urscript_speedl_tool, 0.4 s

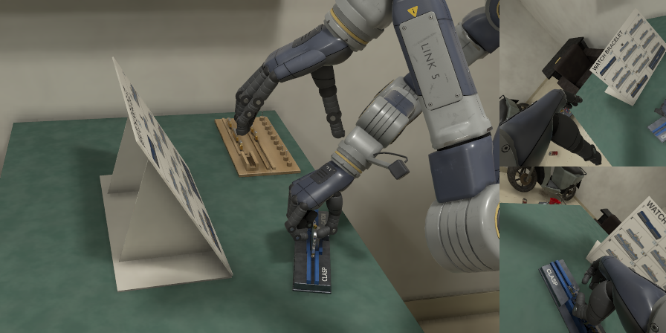R 124 628 1006, -9 100 -2, -90 -9 -42, 10, tips 17 27 107, 18 61 108, 6 43 74, -10 40 66, -21 39 59. L 65 334 810, 0 100 0, 99 0 -16, 96, tips 15 12 123, 21 -106 124, 4 -106 125, -13 -107 122, -28 -104 102. Base. Camera 676, 1 44 90, 100 -3 0

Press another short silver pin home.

speedl(in_tool([0.007, 0.017, 0.003, 0.17, -0.03, -0.01]), a=5) # right
rq_move(247) # right
set_thumb([0.000, 0.008, -0.001]) # right
set_index([0.000, 0.000, 0.000]) # right
set_middle([0.000, 0.000, 0.000]) # right
set_ring([0.000, 0.000, 0.000]) # right
set_little([-0.001, 0.002, -0.001]) # right
speedl(in_tool([0.000, 0.000, 0.000, 0.00, 0.00, 0.00]), a=5) # left
rq_move(0) # left
set_thumb([0.000, 0.000, 0.000]) # left
set_index([0.000, 0.000, 0.000]) # left
set_middle([0.000, 0.000, 0.000]) # left
set_ring([0.000, 0.000, 0.000]) # left
set_little([0.000, 0.000, 0.000]) # left
set_base([0.000, 0.000, 0.000])
